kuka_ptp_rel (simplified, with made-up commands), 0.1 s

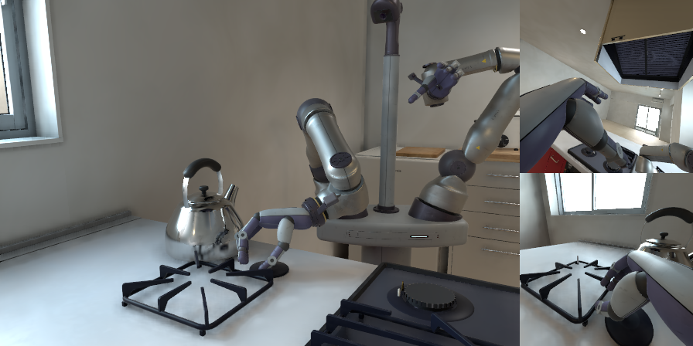R joints -6 55 67 89 -78 -26, 668 -359 38, 52 -39 -76, -23 -92 31, 30, tips 16 28 137, 25 75 138, 6 75 138, -14 76 134. L joints -102 -17 139 85 -93 -32, 227 60 393, 77 -57 -28, -59 -49 -64, 106, tips 17 12 136, 28 -115 137, 6 -116 138, -18 -116 134. Camera 1460 -223 361, -97 -15 -17, -15 99 -2

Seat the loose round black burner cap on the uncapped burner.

R: PTP_REL {A1 0.07, A2 0.33, A3 -0.32, A4 0.13, A5 -0.40, A6 0.21}
